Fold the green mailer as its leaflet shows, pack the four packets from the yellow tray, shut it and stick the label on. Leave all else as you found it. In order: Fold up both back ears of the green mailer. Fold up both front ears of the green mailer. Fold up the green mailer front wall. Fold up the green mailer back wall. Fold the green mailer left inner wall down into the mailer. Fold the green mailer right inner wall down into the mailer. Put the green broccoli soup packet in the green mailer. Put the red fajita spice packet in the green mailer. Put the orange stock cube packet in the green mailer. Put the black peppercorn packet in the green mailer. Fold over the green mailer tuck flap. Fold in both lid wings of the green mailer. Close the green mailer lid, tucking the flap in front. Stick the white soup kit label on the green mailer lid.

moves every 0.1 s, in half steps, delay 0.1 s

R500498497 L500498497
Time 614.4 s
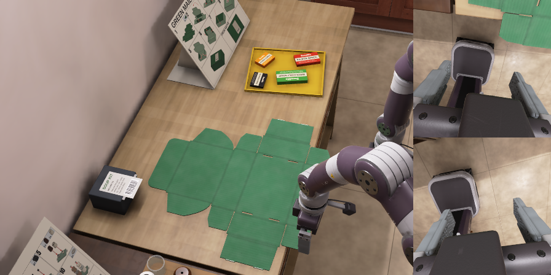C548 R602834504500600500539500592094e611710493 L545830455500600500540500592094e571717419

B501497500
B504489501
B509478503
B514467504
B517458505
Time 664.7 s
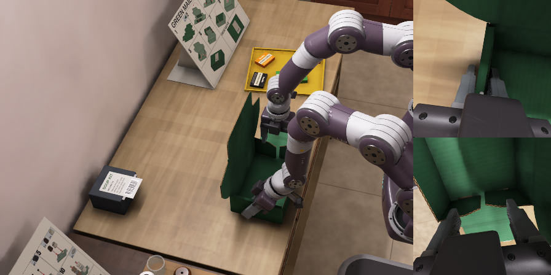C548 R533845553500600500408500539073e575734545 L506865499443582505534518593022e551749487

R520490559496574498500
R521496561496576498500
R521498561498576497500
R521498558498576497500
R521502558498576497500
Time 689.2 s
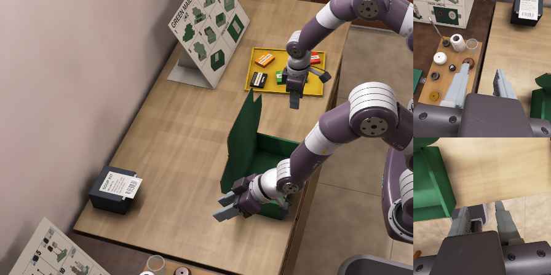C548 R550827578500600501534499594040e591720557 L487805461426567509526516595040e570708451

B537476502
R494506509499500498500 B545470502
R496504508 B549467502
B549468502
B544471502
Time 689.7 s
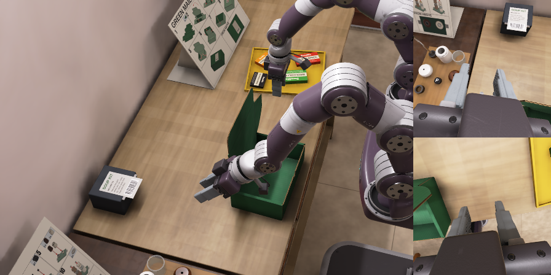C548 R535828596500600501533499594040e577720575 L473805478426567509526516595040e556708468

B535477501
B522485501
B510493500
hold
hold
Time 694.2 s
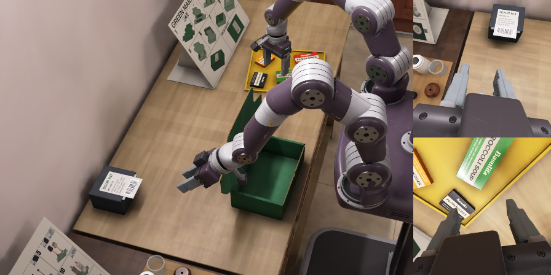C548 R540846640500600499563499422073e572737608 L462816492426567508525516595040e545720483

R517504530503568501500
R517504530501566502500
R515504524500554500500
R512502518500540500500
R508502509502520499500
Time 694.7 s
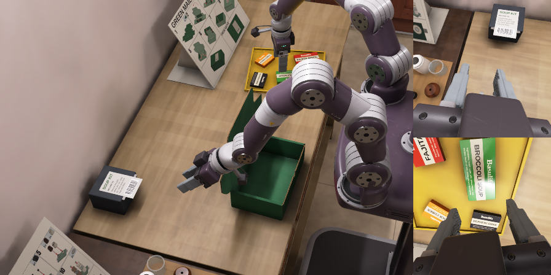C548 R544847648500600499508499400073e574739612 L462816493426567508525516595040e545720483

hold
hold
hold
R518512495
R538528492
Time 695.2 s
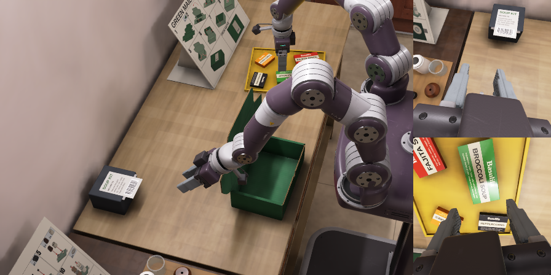C548 R545848649500600500499500400073e574740613 L462816492426567508525516595040e545720483

R547544491501498502500
R545554492
R531556492500498500500
R514548496
R503536498
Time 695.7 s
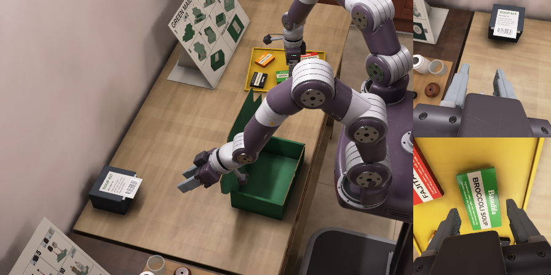C548 R554860647500600500501500400073e576745617 L463816492426567508525516595040e545720483

R502524499
hold
R502500499
hold
hold
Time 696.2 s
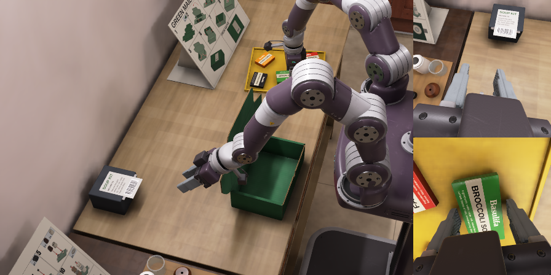C548 R555865647500600500501500400073e575749619 L463816493426567508525516595040e545720483

R499498498500500500497
hold
R502498499500500500497
hold
R502498499500500500497
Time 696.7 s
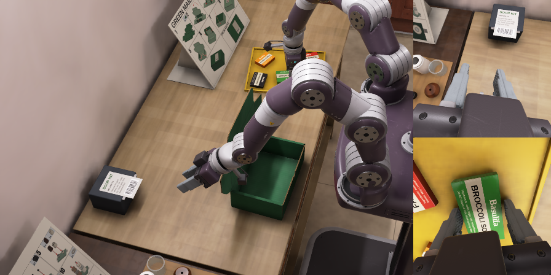C548 R554865647500600500501500400067e575749619 L462816493426567508525516595040e545720483

hold
R502498499500500500497
hold
R502498499500500500497
hold
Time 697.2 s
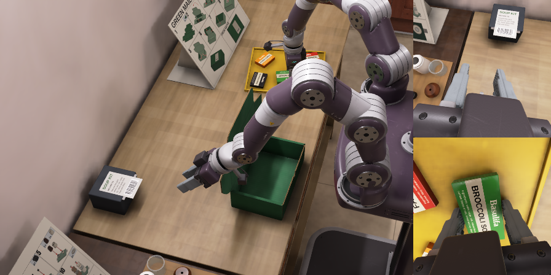C548 R554865647500600500501500400058e575749619 L462816493426567508525516595040e545720483

R501498497501500502497
hold
R502498499500500500497
hold
R502498499500500500497
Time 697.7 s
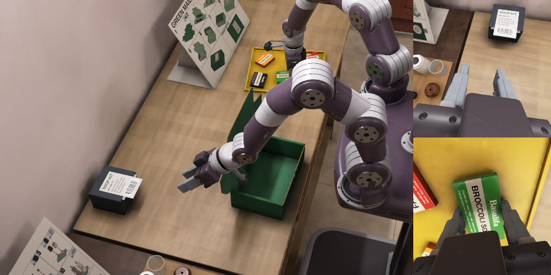C548 R554865647500600500501500400057e575749619 L462816492426567508525516595040e545720483

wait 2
R502472499500500500497
R500440496500498500500
R496412472500482500500
R497404440497464499500
R496416412496448498500
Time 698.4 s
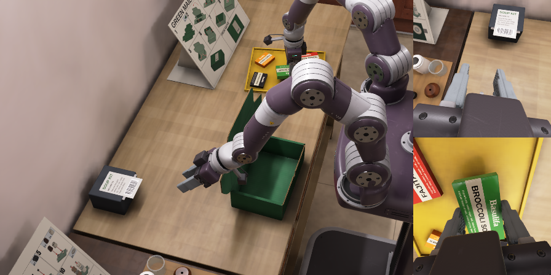C548 R554855645500600500506500400056e577741614 L462816493426567508525516595040e545720483

R494436395495436496500
R490446385495430496500
R492450384495430496500
R495450382494430494500
R498452382491430494500
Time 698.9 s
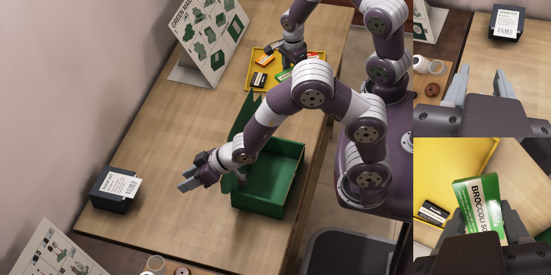C548 R552838619503600499557497418056e580725594 L462816492426567508525516595040e545720483

R500456379492430491500
R503460376492430488500
R507460374491430487500
R508462373493432485500
R510462372493432485500
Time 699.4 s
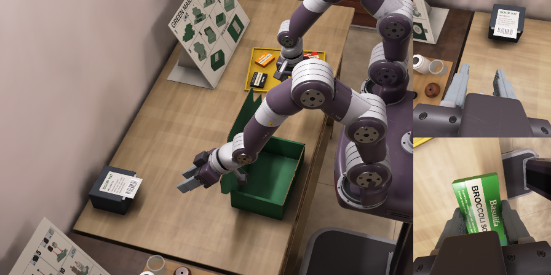C548 R551827588513599499594488468056e585717576 L462816492426567508525516595040e545720483

R507466374493432485500
R495478377491430489500
R478494381491430494500
R454520389489432502500
R435542399487432509500
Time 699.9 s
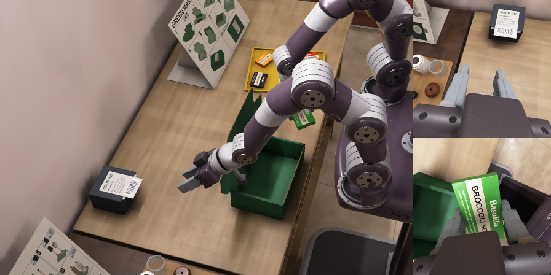C548 R550821556521597507593478529056e584716561 L462816492426567508525516595040e545720483

R424554404484432513500
R419558405484432515500
R419562405485434517500
R421570408485436517500
R439592428487448513500
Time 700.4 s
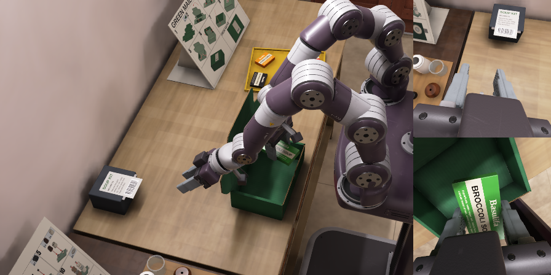C548 R530834531508600505561491579056e569728547 L462816492426567508525516595040e545720483

R459614451490464511500
R479614475494482506500
R496596493
R503562501
R503532501
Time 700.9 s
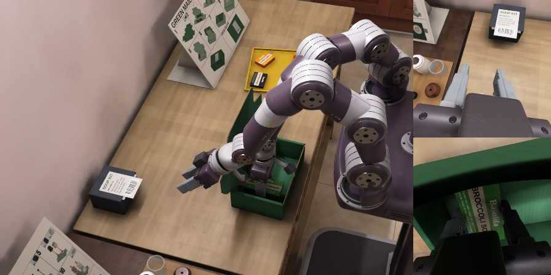C548 R520860519501600501537499593056e556748537 L462816492426567508525516595040e545720483

R503518501
R503514501
R501508502
R501502502
hold
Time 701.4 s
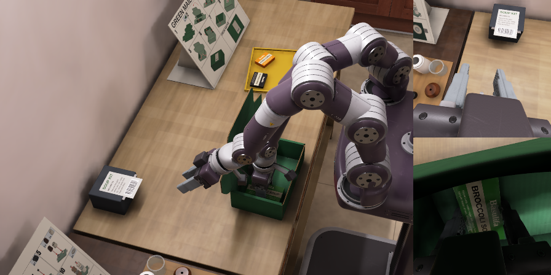C548 R520866519500600500537500593056e554752536 L462816492426567508525516595040e545720483

hold
R503500501501500502514
hold
hold
hold
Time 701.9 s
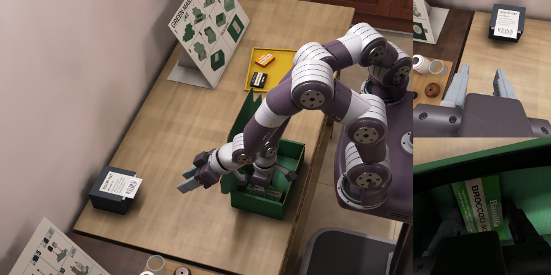C548 R520866519500600500537500593070e555752536 L462816492426567508525516595040e545720483

hold
R501496502
R501478502
R500446500
R507414507499504498500
R519390521502512496500
R540396550505526492500
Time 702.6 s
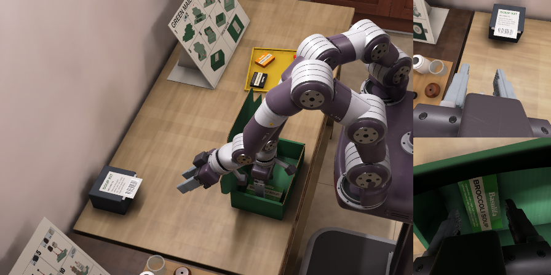C548 R520856520500600500538500592070e558745538 L462816492426567508525516595040e545720483

R566426584507546486500
R586456607510560482500
R593474614511564481500
R593482618512566482500
R592484619512566482500
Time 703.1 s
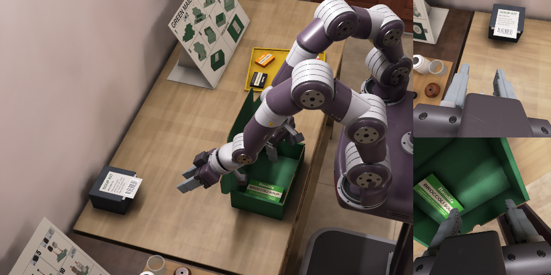C548 R537839541512599503571489570070e569727552 L462816492426567508525516595040e545720483

R580486624510568486500
R561490632508568495500
R540496639509568503500
R520502642509568511500
R508504645510566515500
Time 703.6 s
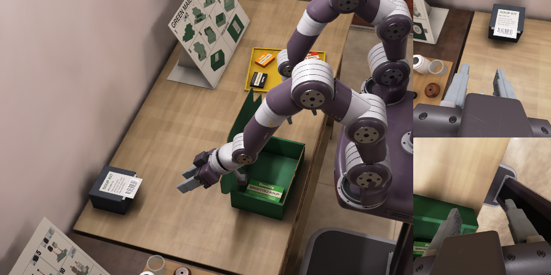C548 R554837573519598499597481516070e577721571 L462816492426567508525516595040e545720483

R503504645511566517500
R503506645511566517500
R505508647510566515500
R507512648508568512500
R512516647507570507500
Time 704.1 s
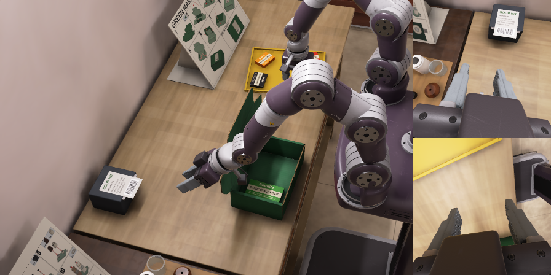C548 R555838611504600497590495458070e582723590 L462816492426567508525516595040e545720483

R513520646507570503500
R517524644506570501500
R517526641504570500500
R517526637504568500500
R514524622504560500500
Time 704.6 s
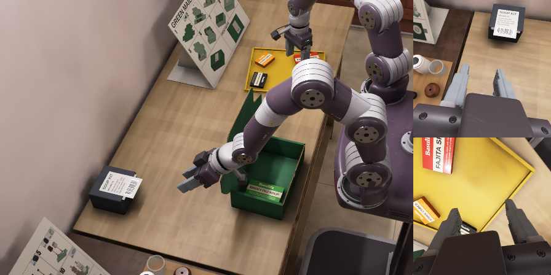C548 R559843648500600499548499413070e583733612 L462816492426567508525516595040e545720483

R514520598503550501500
R510512563503532501500
R506504527503516501500
hold
hold
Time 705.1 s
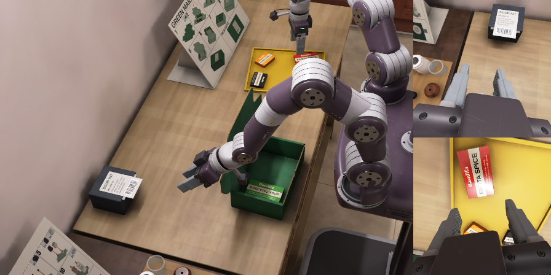C548 R561848669499600499514499401070e584744624 L463816493426567508525516595040e545720483

hold
hold
hold
R499498498
hold
hold
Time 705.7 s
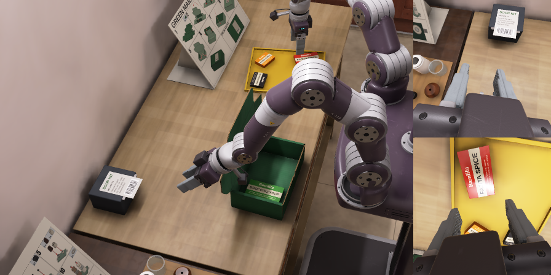C548 R561848670499600500513500401070e584744624 L462816493426567508525516595040e545720483

hold
R517512501500500500497
R532530501500500500497
R540548500499502498500
R537556502
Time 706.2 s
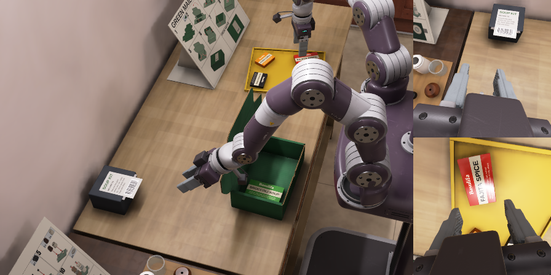C548 R565852670499600500513500401067e585745626 L462816493426567508525516595040e545720483

R524556501
R511546498
R502534496503500501500
R501520497
R501510497
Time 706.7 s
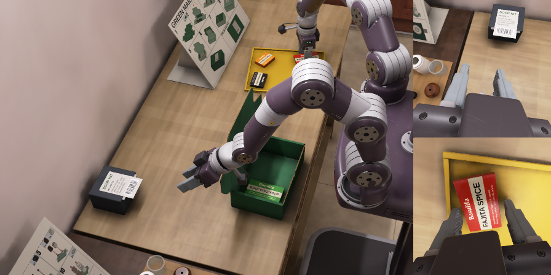C548 R569865670500600500512500401067e586754630 L462816493426567508525516595040e545720483

hold
hold
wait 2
R501498497500500500497
hold
R502498499500500500497
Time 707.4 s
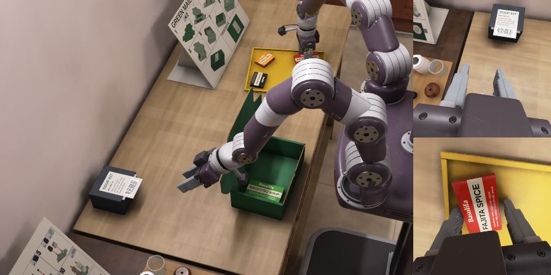C548 R569865670500600500512500401064e585755630 L462816493426567508525516595040e545720483

hold
R502498499500500500497
R501498497
R501498497500500500497
hold
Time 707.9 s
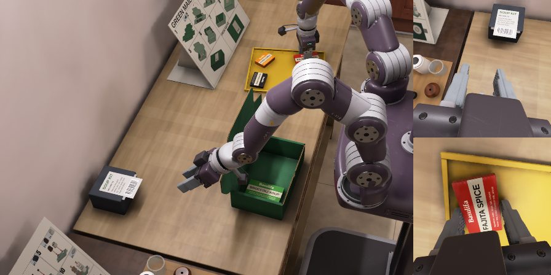C548 R569866670500600500512500401058e585755631 L463816493426567508525516595040e545720483

R501496497500500500497
hold
R502498499500500500497
R502498499
R502498499500500500497
hold
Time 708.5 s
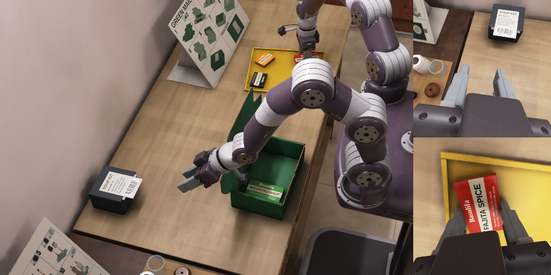C548 R569866670500600500512500401054e585755631 L462816493426567508525516595040e545720483

hold
hold
hold
R502496496
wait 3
R500472500
R500442496501498502500
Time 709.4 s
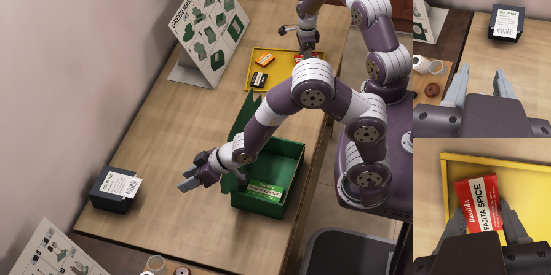C548 R569865670500600499512499401054e585755631 L462816493426567508525516595040e545720483

R496416472500486500500
R494404442498470501500
R490414407497452499500
R486430383496440500500
R486442371494434499500
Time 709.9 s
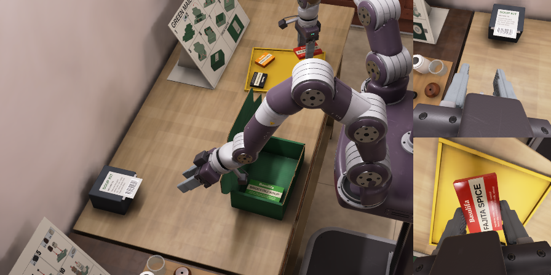C548 R567845656500600500537500407054e587737619 L463816493426567508525516595040e545720483

R485446369494432499500
R485448369494430502500
R483450370494430502500
R482452373495432503500
R480456377496432505500
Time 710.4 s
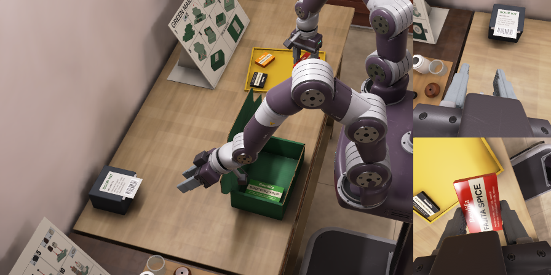C548 R562832623501600498584498445054e589721596 L462816492426567508525516595040e545720483

R480460380498432508500
R478462378498432508500e529468431 Le502500499
R478462378498432508500
R475462380498432508500
R472468380498432508500
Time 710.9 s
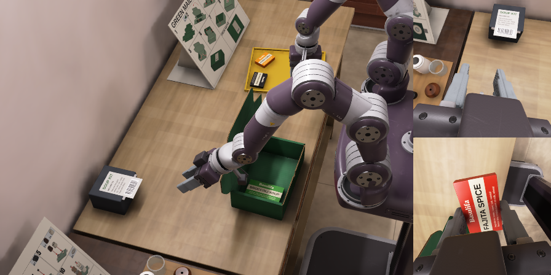C548 R556822592496600498600504503054e597712576 L462816492426567508525516595040e545720483

R471480381496432505500
R461506385496432500500
R453532390495432496500
R446552394496432493500
R443564397496432491500
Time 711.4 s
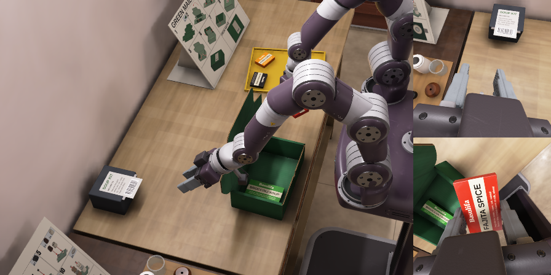C548 R546823563499600495580504560054e593713568 L463816492426567508525516595040e545720483

R443572401498434489500
R445578407497438492500
R459598429497452495500
R478614455496468498500
R491612479497484499500
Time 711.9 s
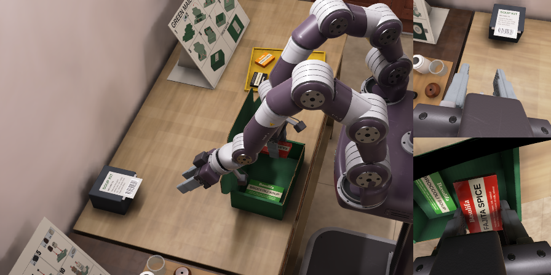C548 R532845541510599497541499591054e566729554 L462816492426567508525516595040e545720483

R498592494
R503564501
R503538501
R503524501
R503522501
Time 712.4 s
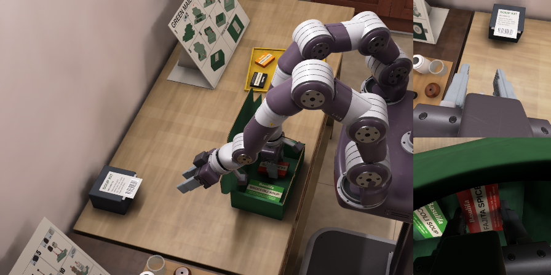C548 R531863539510599496537500593054e555744550 L462816492426567508525516595040e545720483

R501512502
R501504502
hold
hold
R503500501500500500513
hold
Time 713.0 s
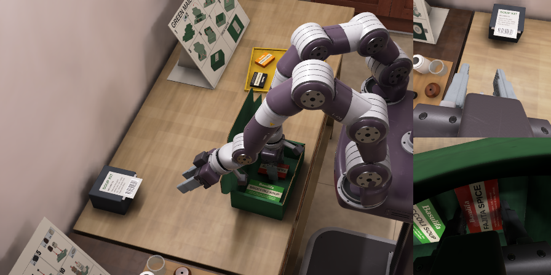C548 R531866539510599496537500593054e554747549 L462816492426567508525516595040e545720483

hold
hold
hold
R501496502
R501478502
R500446500
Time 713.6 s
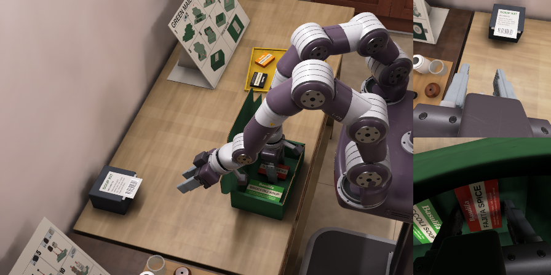C548 R531865539510599496537500593067e554747549 L462816492426567508525516595040e545720483

R508412497502502499500
R518382495502506496500
R544378491509516492500
R580392487515530486500
R586420508516544485500
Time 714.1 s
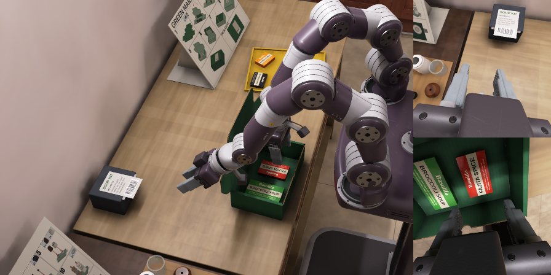C548 R537840538512599499544495590067e566730551 L462816492426567508525516595040e545720483

R561452554512558492500
R529478596508566502500
R505494623507570507500
R494500635507570510500
R491502637506570513500
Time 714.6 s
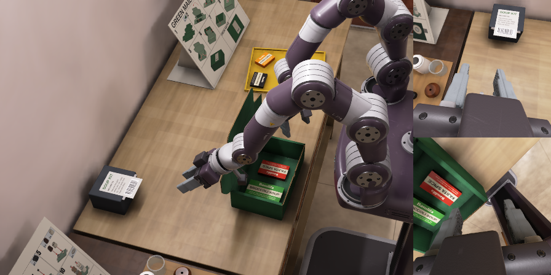C548 R547832557513599499585489552067e578719561 L462816492426567508525516595040e545720483

R491502634507568515500
R491502637507568515500
R491502637507568515500
R489502638509570513500
R489502641509570513500
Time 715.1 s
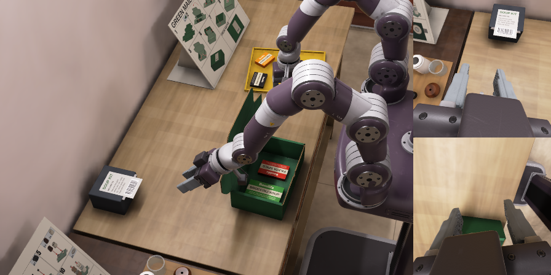C548 R544832592500600498600500493067e581719578 L462816492426567508525516595040e545720483

R487504642509568513500
R482510642508560512500
R474518643504550507500
R466528639503536501500
R456538635503524498500
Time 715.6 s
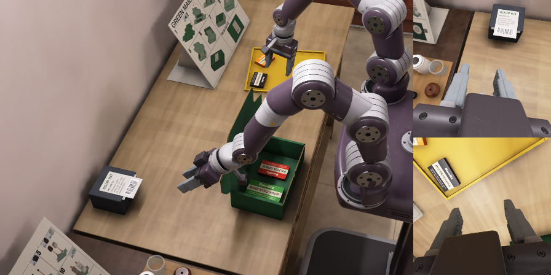C548 R539835629492600503583508444067e578725595 L463816492426567508525516595040e545720483

R453544630502516496500
R451544627500512496500
R456538609500510496500
R467532586500506496500
R478520555502504499500
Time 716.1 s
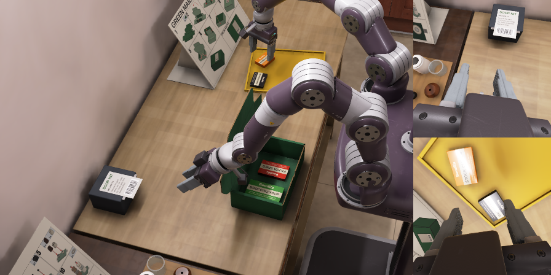C548 R527845660497600502575503434067e567746616 L462816493426567508525516595040e545720483

R490508525503502501500
hold
hold
hold
R508508509500500500494
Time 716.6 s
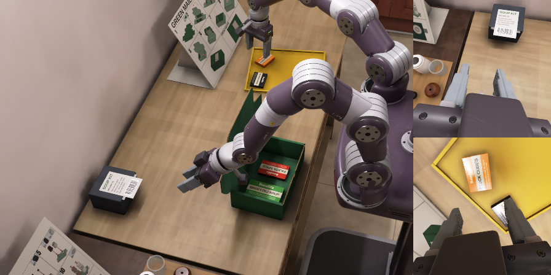C548 R525847665498600503574503433067e565754620 L463816492426567508525516595040e545720483

R519520519499502498500
R527530528498502497500
R530536531
R526542526499500498500
R519546519499502498500
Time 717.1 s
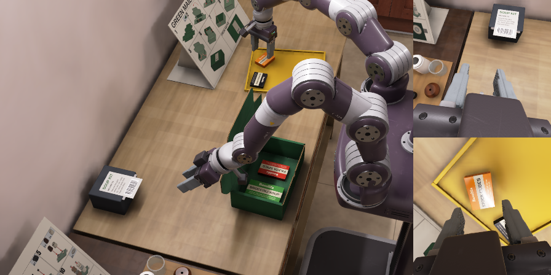C548 R530854672500600501574501432061e566759624 L462816493426567508525516595040e545720483

R511542510
R504534502500500500500
R502526496
R502520496
R501510497
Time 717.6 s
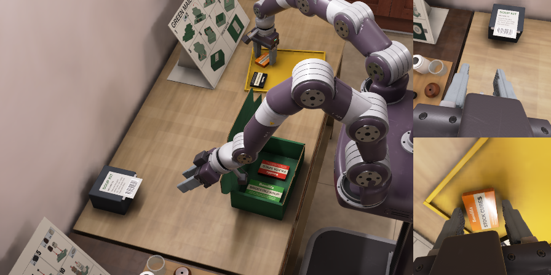C548 R532864673500600500573500432061e566768628 L462816493426567508525516595040e545720483

hold
hold
hold
R502498499500500500497
hold
R502498499501500502497
